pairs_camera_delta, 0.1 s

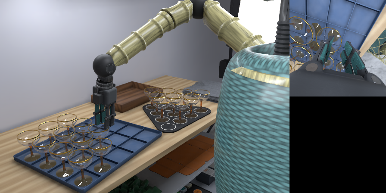R -160 98 1183, -5 92 40, 82 27 -51, 36. Camera 631, -3 -94 -34

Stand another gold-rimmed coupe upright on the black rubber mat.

position x=+0 y=+18 z=+7
